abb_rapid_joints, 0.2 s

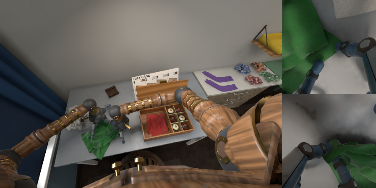R joints 22 51 -110 107 47 -86 5, 412 83 44, 0 0 -100, 1 100 0, 0, tips 0 -8 179, 116 0 177, 0 11 179, -116 0 177. L joints 70 52 -117 111 44 -83 -65, 502 244 28, 0 0 -100, 48 88 1, 39, tips 0 30 179, 146 0 158, 0 -29 179, -145 0 158. Torso joints 503. Base. Camera 106 -11 935, 55 -11 -83, -19 -98 0
T_ROB_R: MoveAbsJ [21.6,50.8,-110.3,106.8,46.8,-85.5,4.8], vmax, fine, tool0;
T_ROB_R: g_MoveTo 0.1;
T_ROB_R: Set_thumb [0.0,-8.4,179.0];
T_ROB_R: Set_index [115.5,-0.1,177.2];
T_ROB_R: Set_middle [0.1,11.3,179.3];
T_ROB_R: Set_ring [-115.5,0.0,177.3];
T_ROB_L: MoveAbsJ [70.2,52.0,-117.4,111.1,44.3,-83.3,-65.2], vmax, fine, tool0;
T_ROB_L: g_MoveTo 39.2;
T_ROB_L: Set_thumb [0.0,29.5,179.0];
T_ROB_L: Set_index [146.0,0.0,157.5];
T_ROB_L: Set_middle [-0.2,-29.3,178.6];
T_ROB_L: Set_ring [-145.3,-0.1,157.8];
Set_torso [502.9];
Set_base [0.0,0.0,0.0];

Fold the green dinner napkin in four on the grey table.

T_ROB_R: g_MoveTo 0.0;
T_ROB_R: Set_thumb [0.0,7.7,168.7];
T_ROB_R: Set_index [116.3,-0.1,177.0];
T_ROB_R: Set_middle [0.1,-12.7,164.1];
T_ROB_R: Set_ring [-115.2,0.0,177.4];
T_ROB_L: MoveAbsJ [70.2,51.6,-118.0,110.0,43.7,-82.4,-65.5], vmax, fine, tool0;
T_ROB_L: g_MoveTo 39.3;
T_ROB_L: Set_thumb [0.0,29.6,179.0];
T_ROB_L: Set_index [146.1,0.0,157.5];
T_ROB_L: Set_middle [-0.2,-29.4,178.6];
T_ROB_L: Set_ring [-145.6,-0.1,157.5];
Set_base [-0.1,0.1,0.0];
